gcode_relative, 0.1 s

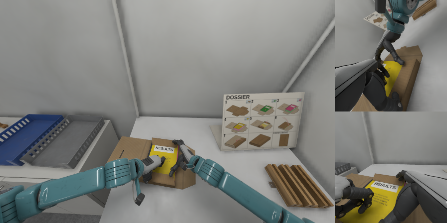R 442 -13 881, 11 70 -71, 99 -13 2, 96, tips 15 -37 106, 21 130 107, 5 129 109. L 373 55 877, 7 -6 -100, -76 65 -9, 30, tips 16 -16 107, 16 -78 108, 6 -43 74. Base. Camera 137 0 1421, 77 1 -64, 1 -100 0

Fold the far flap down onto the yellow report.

T1 G91 G1 X-1.2 Y0.0 Z0.8 A0.0 B-0.9 C0.4 S96.0
T2 G91 G1 X0.0 Y0.0 Z0.0 A0.0 B0.0 C0.0 S31.2
